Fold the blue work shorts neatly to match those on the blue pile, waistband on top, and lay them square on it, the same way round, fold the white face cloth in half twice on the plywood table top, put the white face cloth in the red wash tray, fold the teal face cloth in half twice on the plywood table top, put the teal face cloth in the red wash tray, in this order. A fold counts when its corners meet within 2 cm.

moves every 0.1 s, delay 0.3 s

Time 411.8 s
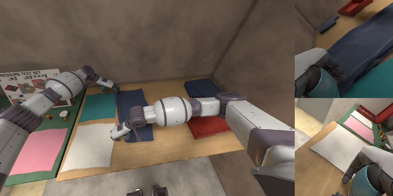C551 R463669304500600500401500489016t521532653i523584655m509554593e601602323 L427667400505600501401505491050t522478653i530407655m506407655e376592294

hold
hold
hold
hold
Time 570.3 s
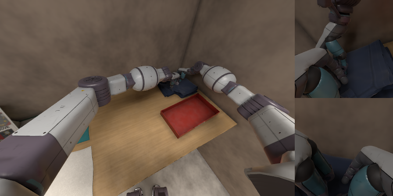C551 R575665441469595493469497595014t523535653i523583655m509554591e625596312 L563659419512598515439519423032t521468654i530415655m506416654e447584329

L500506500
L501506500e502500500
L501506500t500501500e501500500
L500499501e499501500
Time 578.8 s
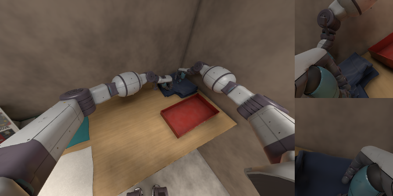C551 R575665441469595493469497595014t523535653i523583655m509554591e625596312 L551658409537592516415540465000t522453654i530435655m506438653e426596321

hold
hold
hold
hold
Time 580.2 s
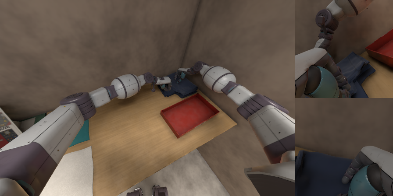C551 R575665441469595493469497595014t523535653i523583655m509554591e625596312 L549661408538591515415541467000t522453654i530435655m506438653e425599319

L496504499
L496504499
L496504499
L497504499
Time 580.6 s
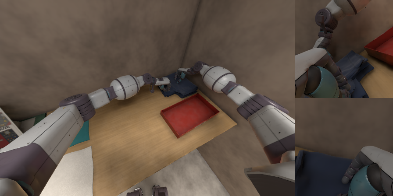C551 R575665441469595493469497595014t523535653i523583655m509554591e625596312 L548662408538591516415541467000t522453654i530435655m506438653e424601318

L498503499
L499503499
hold
hold
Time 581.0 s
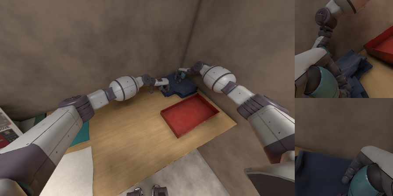C551 R575665441469595493469497595014t523535653i523583655m509554591e625596312 L546664407538591516415541467000t522453654i530435655m506438653e423602317

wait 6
Lm500501500
Lt500494498i500503498m500496500
Lt500503499i500493500m500490501
L500500501t499507500i500489500m500487501
L500500501t499509500i500489500
Li500494499
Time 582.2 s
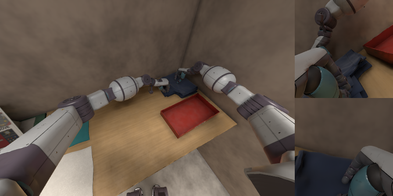C551 R575665441469595493469497595014t523535653i523583655m509554591e625596312 L546664407538591516415541467000t522453654i530434655m506437654e422602316

Lt500506500i500499499m500498500
hold
Lt500500501
Lt500498500
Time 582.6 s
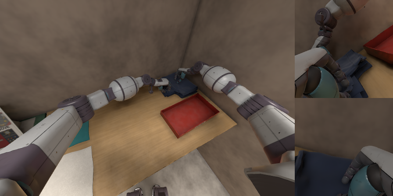C551 R575665441469595493469497595014t523535653i523583655m509554591e625596312 L546664407538591516415541467015t521459653i530423655m506424655e422602316

Lt500498500
hold
Lt500499500
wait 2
Lt500502500i500497500m500497500
L501501501499500501500t500503500i500496501m500496500
L501501501499500502500t500504500
L500500500499500503500i500498500
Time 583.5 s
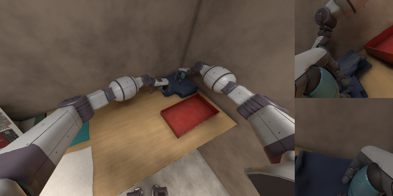C551 R575665441469595493469497595014t523535653i523583655m509554591e625596312 L546664407538591516415541467017t521461653i530424654m506424655e422602316

L500501500498500503500t500501500
L499500500498500503500
R500505500 L499500500498500504500
L498500500498500504500
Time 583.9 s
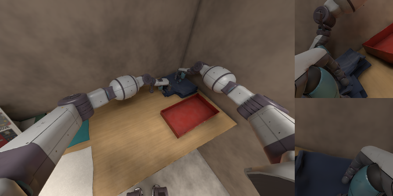C551 R575665441469595493469497595014t523535653i523583655m509554591e625596312 L546664407535593514414538467024t521465653i530420655m506420655e422600318

L499501500498500504500
L498501500498500503500
R500504500 L498500499499500503500
L497501499499500504500
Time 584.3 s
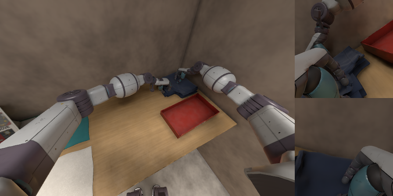C551 R575665441469595493469497595014t523535653i523583655m509554591e625596312 L545664407530595512412532466024t521465653i530420655m506420655e423596320

L497499500498500504500
L497499499498500504500
L496501498498500504500
L494499498498500503500
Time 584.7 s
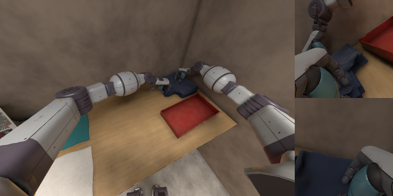C551 R575665441469595493469497595014t523535653i523583655m509554591e625596312 L544664406525596510410527465024t521465653i530419655m506420655e423592322

L492498498498500503500
L491498497499500504500
L492497497499500503500
L493496497499499502500e493489502
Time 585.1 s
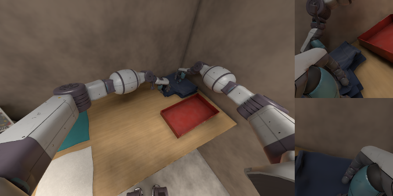C551 R575665441469595493469497595014t523535653i523583655m509554591e625596312 L541664405520598507409522464024t521465653i530419655m506420655e422589323

L494496498i500501500e493490502
L494494498
L494494498
L494492499500499500500
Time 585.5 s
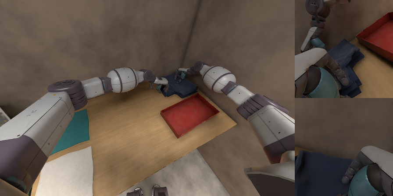C551 R575665441469595493469497595014t523535653i523583655m509554591e625596312 L537662404516598507409518463025t521465653i530419655m506420655e419585324

R500504500 L495491500
L495491500
L496489500499499500500
L496489500
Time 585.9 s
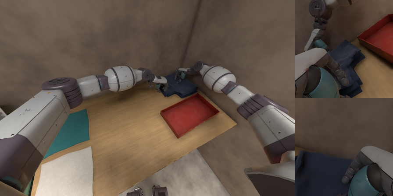C551 R575665441469595493469497595014t523535653i523583655m509554591e625596312 L535659403516598507409518462024t521465653i530420655m506420655e416582324

L497489501
L497490501
L498491501
L499494501500499500500
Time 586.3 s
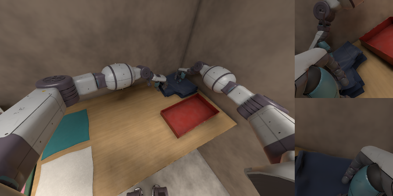C551 R575665441469595493469497595014t523535653i523583655m509554591e625596312 L533654403516598506410517461024t521465653i530420655m506420655e413579324

L500497501
hold
hold
R500499499501499499500 L499499499
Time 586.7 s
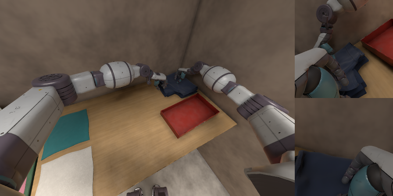C551 R575665441469595493469497595014t523535653i523583655m509554591e625596312 L532651403516598507410517460024t521465653i530420655m506420655e411577324

R500493498501499498500 L497498498e495493500
R499487497501498497500 L494495496500499500500e492491499
R499483495502497496500 L493493493
R499484490502496495500t500497500i500501500m500501502 L491494491500499500500
R498490485502495494500t499494500i499504500 L491495491500498500500
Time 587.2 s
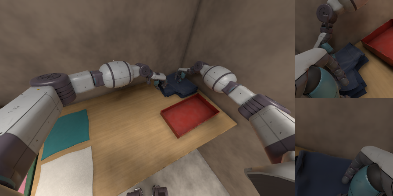C551 R575664440471595494469497595013t522535653i523583655m509554591e626595311 L532650402516598507410517460024t521465653i530420655m506420655e410576323

R498493481503495494500t500491500i499507500 L491495491
R498495477503494494500 L491496490500499501500
R500496474502494494500 L490497490499499501500
R499497472502494494500t500499500 L491497490499498501500
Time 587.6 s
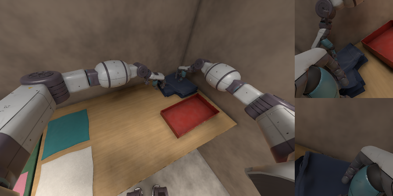C551 R575658437478597495463496593017t522532653i523585655m509555593e631592309 L528648399516598507411518458024t521465653i530420655m506420655e405573322

R499499472502495494500 L490498490
R499501474502495495500 L491498489499499501500
R501503475502495496500e516493485 L490497489499499501500e488492496
R502506475501496497500e515493485 L490498489499499501500e488492496
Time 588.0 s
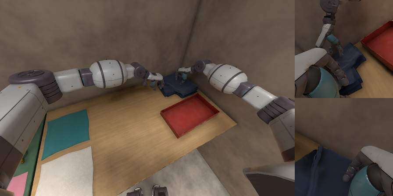C551 R575656426488599499455496589027t522526653i522590655m509555593e639590302 L524646395515599507412516456024t521465653i530420655m506420655e399570320

R502506477501496497500 L491499490500499501500
R501507479501496497500 L492499491499498501500
R501507483501497498500 L494500492
R501505488501498499500 L496500495
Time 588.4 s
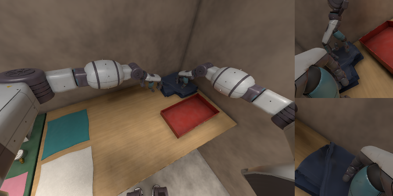C551 R575656415495600502449496586027t522526653i522590655m509555593e647587295 L520645390513599507412515455024t521465653i530420655m506420655e394567318

R501503494 L498501497
hold
hold
hold
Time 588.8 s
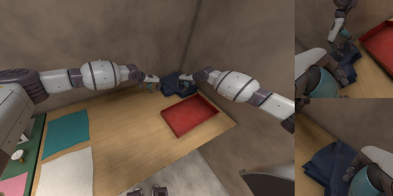C551 R576659408498600504445496583027t522526653i522590655m509555593e650586290 L517644387513599506413514453024t521465653i530420655m506420655e391567317

R500502500
R500503500
R500504500
R500504500499500500500
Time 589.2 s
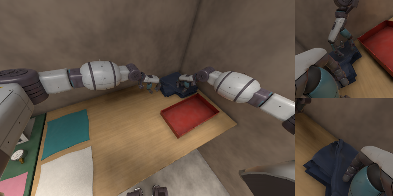C551 R576659408498600504445496583027t522526653i522590655m509555593e651586289 L517644387513599506413514453024t521465653i530420655m506420655e391567316

R500505500
R500505500
R500505500
R500504500
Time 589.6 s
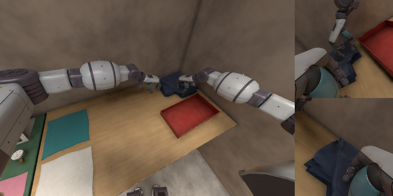C551 R576661408498600503445497583027t522526653i522590655m509555593e650587290 L517644387512599506413514453024t521465653i530420655m506420655e391567316

R501503499
R501503499
R501502499
R502502498
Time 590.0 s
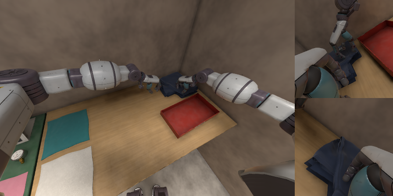C551 R576662408498600503445497583027t522526653i522590655m509555593e650587290 L517644387512599506413514453024t521465653i530420655m506420655e391567316

R503501497
R504501496
R505500496
R505501497
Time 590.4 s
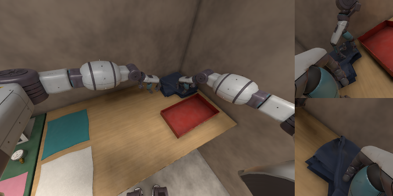C551 R577663407498600503445497583027t522526653i522590655m509555593e650588289 L517645387513599506413514453024t521465653i530420655m506420655e391567316

R504500497
R503501497
R503500498
R503500499
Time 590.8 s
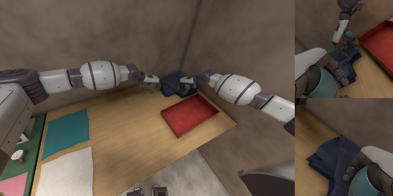C551 R579663405498600503445497583027t522526653i522590655m509555593e651587288 L517644387513599506413514453024t521465653i530420655m506420655e391567316

R503500499
R502500499
hold
hold
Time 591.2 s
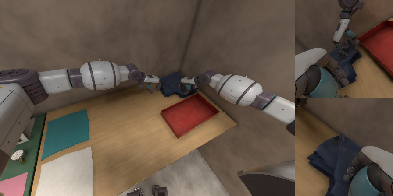C551 R580663405498600503445497583027t522526653i522590655m509555593e652586287 L517645387513599506413514453024t521465653i530420655m506420655e391567316

hold
R500497500
R500493500
R500488500
R501486499
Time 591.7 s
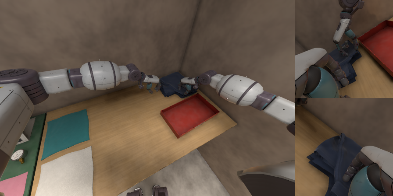C551 R580663404498600503445497583027t522526653i522590655m509555593e653586286 L517645387512599506413514453024t521465653i530420655m506420655e391567316

R501485499
R500484498
R497484496
R495485493
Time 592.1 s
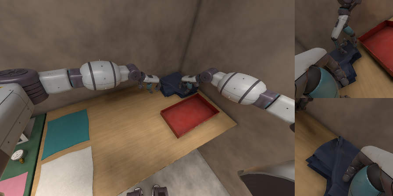C551 R581658404498600503445497583027t522526653i522590655m509555593e654584286 L517644387513599506413514453024t521465653i530420655m506420655e391567316

R494487491
R494488491e504491498
R494491492
R495494494
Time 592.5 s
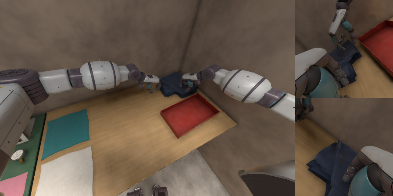C551 R579652402498600503445496583027t522526653i522590655m509555593e655582285 L517645387513599506413514453024t521465653i530420655m506420655e391567316

R497499496499500500500
hold
hold
hold
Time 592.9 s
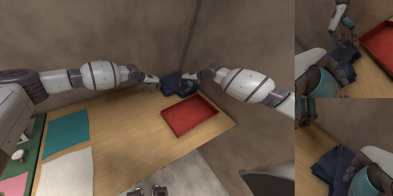C551 R577649399498600503445497583027t522526653i522590655m509555593e657579284 L517645387513599506413514453024t521465653i530420655m506420655e391567317

R497501500501500500500
R493503501502500501500
R489505502503500502500
R486507502505500503500
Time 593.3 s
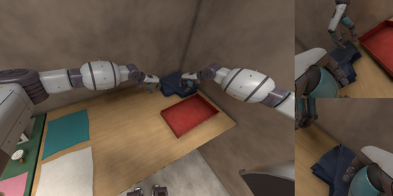C551 R577648399498600502445497583027t522526653i522590655m509555593e657579284 L517645387512599506413514453024t521465653i530420655m506420655e391567317

R486510502506500503500
R488512502506500504500
R491513502506500504500
R495514502506500504500
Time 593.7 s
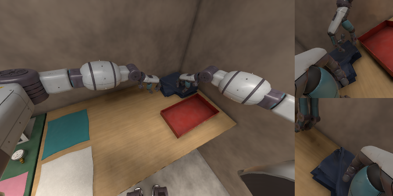C551 R572651400495600508445491583027t522526653i522590655m509555593e656582284 L517645387513599506413514453024t521465653i530420655m506420655e391567316

R497516501506500504500
R498515501505500503500
R499513501504500502500
R500509500503500502500
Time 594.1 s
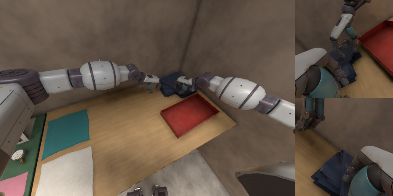C551 R568656401489598516446480582027t522526653i522590655m509555593e655586283 L517645387513599506413514453024t521465653i530420655m506420655e391567317

R500505500
R500502500
hold
hold
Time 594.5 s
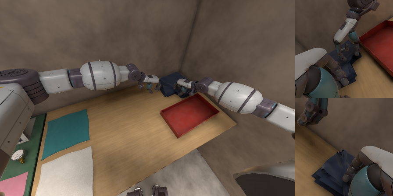C551 R568661402486597521446475581027t522526653i522590655m509555593e655589281 L517645387513599506413514453024t521465653i530420655m506420655e391567316

hold
R501500500
R502501501
R503501501
R504501502
R505501502500501500500
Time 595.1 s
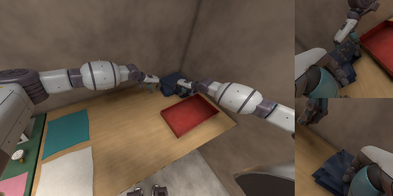C551 R568661402486597521446474581027t522526653i522590655m509555593e655589280 L517645387512599506413514453024t521465653i530420655m506420655e391567317

R505501502
R505500501
R505500502
R505500502
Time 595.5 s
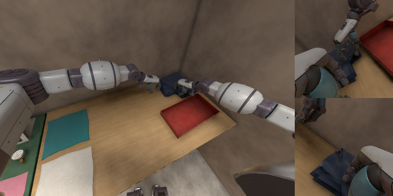C551 R570662403486597522447474581027t522526653i522590655m509555593e655589280 L517645387512599506413514453024t521465653i530420655m506420655e391567317

R505500502
R505500501
R505500501
R505500501
